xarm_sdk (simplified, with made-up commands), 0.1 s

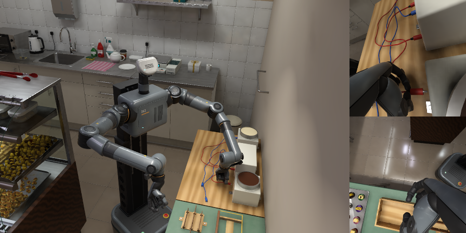R 604 -344 251, 81 -10 -58, -59 -20 -78, 13, tips 17 26 108, 26 67 109, 6 44 75, -13 40 67. L 572 217 34, 37 -18 -91, 81 -42 41, 0, tips 17 -36 107, 24 -53 109, 6 -44 68, -13 -41 60. Base. Camera 1265 -940 1254, -62 61 -49, 69 72 3
right.set_servo_cartesian([604.5, -343.8, 250.8, -126.5, -12.8, -87.6])
right.set_gripper_position(113)
right.move_thumb(17.0, 26.2, 107.7)
right.move_index(25.8, 66.8, 109.2)
right.move_middle(5.6, 44.0, 75.0)
right.move_ring(-13.1, 40.2, 66.7)
left.set_servo_cartesian([571.6, 216.7, 34.1, 155.7, -1.0, 62.7])
left.set_gripper_position(0)
left.move_thumb(17.0, -35.9, 107.2)
left.move_index(24.5, -52.9, 108.9)
left.move_middle(5.6, -44.0, 67.5)
left.move_ring(-13.3, -41.2, 59.5)
base.move(0.0, 0.0, 0.0)

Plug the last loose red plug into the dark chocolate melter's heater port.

right.set_servo_cartesian([604.5, -343.7, 250.8, -126.5, -12.8, -87.6])
right.set_gripper_position(119)
right.move_thumb(17.0, 26.1, 107.6)
right.move_index(25.6, 66.2, 109.1)
right.move_middle(5.6, 43.7, 75.0)
right.move_ring(-13.3, 40.3, 66.4)
left.set_servo_cartesian([577.0, 220.0, 33.9, 155.7, -1.0, 62.2])
left.move_thumb(17.3, -38.4, 105.9)
left.move_index(24.5, -50.0, 107.4)
left.move_middle(5.6, -44.0, 66.7)
left.move_ring(-13.5, -41.2, 59.6)
